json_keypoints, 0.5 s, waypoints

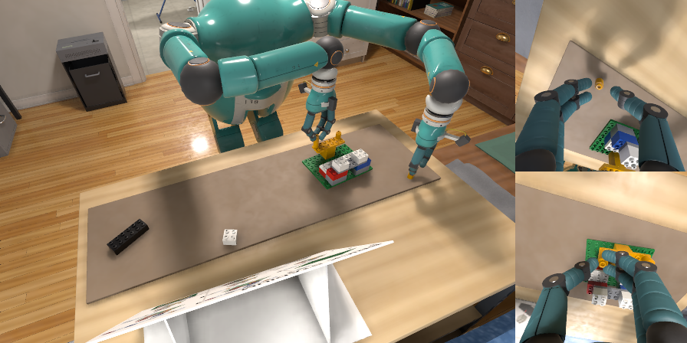R 419 36 883, 1 -4 -100, -24 97 -4, 5, tips 0 -12 145, 12 9 146, -12 10 146. L 609 233 838, 0 0 -100, 45 -89 0, 26, tips 0 22 145, 12 -21 146, -12 -21 147. Base. Camera 1004 -380 1436, -67 26 -70, 41 91 -5
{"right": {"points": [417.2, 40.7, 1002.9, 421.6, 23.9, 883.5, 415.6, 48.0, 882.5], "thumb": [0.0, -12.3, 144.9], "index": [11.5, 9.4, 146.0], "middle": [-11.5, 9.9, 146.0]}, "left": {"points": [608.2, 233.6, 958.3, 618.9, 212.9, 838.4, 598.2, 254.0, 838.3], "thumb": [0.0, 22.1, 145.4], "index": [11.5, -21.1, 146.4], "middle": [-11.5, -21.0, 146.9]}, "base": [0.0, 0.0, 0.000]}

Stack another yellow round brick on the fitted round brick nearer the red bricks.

{"right": {"points": [417.3, 40.8, 1020.4, 423.6, 16.1, 901.3, 413.7, 56.0, 899.6], "thumb": [0.0, -23.0, 145.2], "index": [11.5, 20.9, 146.2], "middle": [-11.5, 20.4, 146.4]}, "left": {"points": [606.1, 231.9, 934.4, 616.7, 211.3, 814.5, 596.2, 252.3, 814.4], "thumb": [0.0, 22.2, 145.4], "index": [11.5, -21.2, 146.3], "middle": [-11.5, -20.9, 147.0]}, "base": [-0.2, -0.1, 0.000]}
